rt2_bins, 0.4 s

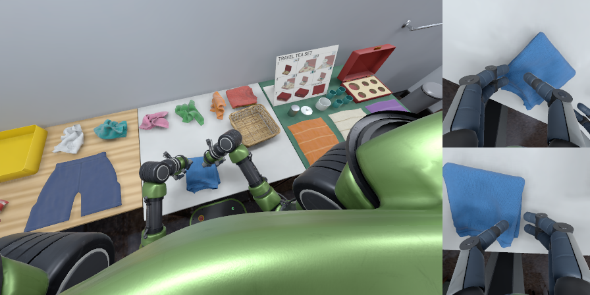R 355 -52 880, 10 0 -99, 16 -99 1, 25, tips 0 -21 145, 12 20 147, -12 20 147. L 353 100 886, 11 1 -99, 49 -87 5, 24, tips 0 21 145, 12 -20 146, -12 -20 146. Base. Camera 91 -16 1602, 42 -12 -90, -27 -96 0

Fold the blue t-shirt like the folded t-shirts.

0 156 129 122 128 143 144 205 128 128 128 128 128 128 128 128 128 162 124 125 127 143 156 206 128 128 128 128 128 128 128 128 128 128 128 128
